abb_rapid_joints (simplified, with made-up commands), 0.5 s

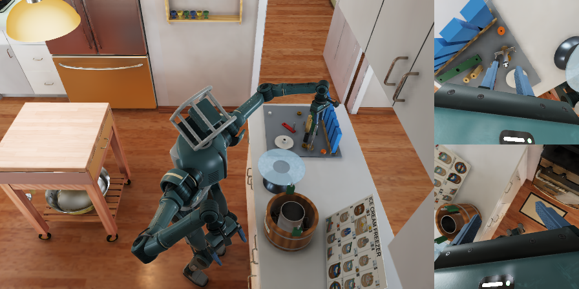R joints 130 76 -84 109 -80 108 -125, 390 -380 372, 42 0 -91, -32 -94 -15, 110. L joints 131 78 -115 69 96 -101 -31, 423 588 245, 13 -5 -99, -36 -93 0, 34. Torso joints 449. Base. Camera 617 -874 1507, -34 59 -73, 87 50 0
T_ROB_R: MoveAbsJ [129.8,76.4,-84.3,109.2,-79.7,107.7,-124.8], v10, fine, tool0;
T_ROB_R: g_MoveTo 110.0;
T_ROB_L: MoveAbsJ [131.1,77.5,-114.6,68.7,96.3,-100.9,-30.6], v10, fine, tool0;
T_ROB_L: g_MoveTo 33.7;
Set_torso [449.5];
Set_base [0.0,0.0,0.0];

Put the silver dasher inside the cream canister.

T_ROB_L: MoveAbsJ [125.0,81.1,-115.3,72.9,96.5,-93.4,-30.0], v150, fine, tool0;
